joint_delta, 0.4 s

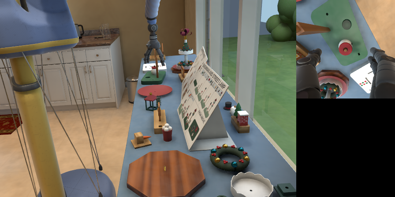R joints 86 0 -114 70 -65 4 53, 810 166 133, 0 3 -100, -33 94 3, 146, tips 0 -85 178, 15 83 180, -15 83 180. Torso joints 910. Base. Camera -183 -1573 570, 43 83 -35, 87 -49 -8

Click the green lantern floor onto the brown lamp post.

R502501501503499500501507t500497498i500503498m500503499
